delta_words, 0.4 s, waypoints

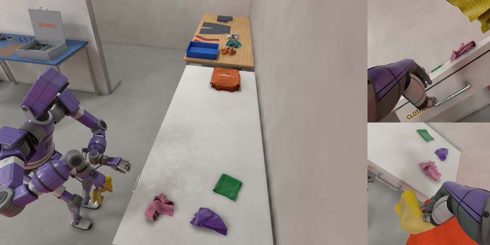R -424 979 622, -25 97 6, 94 26 -23, 0, tips 14 36 125, 21 49 125, 8 52 126, -13 47 122. L -356 1162 848, 70 71 -13, -69 71 13, 32, tips 15 -23 124, 21 -71 125, 4 -71 125, -12 -71 122. Base. Camera 1956, 1 66 75, 100 -2 0

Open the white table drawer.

R right 0t506539480i498479489m497487493r500501500 L right 14 down 21 near 27 close 9t500499501i499502501m500501500r500501500 B500500500
